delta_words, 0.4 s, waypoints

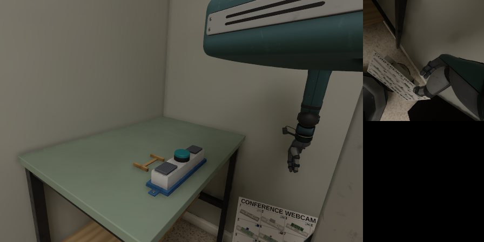R 537 383 735, -10 87 -48, 28 49 82, 36, tips 15 21 125, 21 72 125, 4 73 125. Base. Camera 1133, 2 26 96, 100 -8 0

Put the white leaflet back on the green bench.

R down 106 tipaway 0 open 1t500500499i500500500m500500500 B500500500
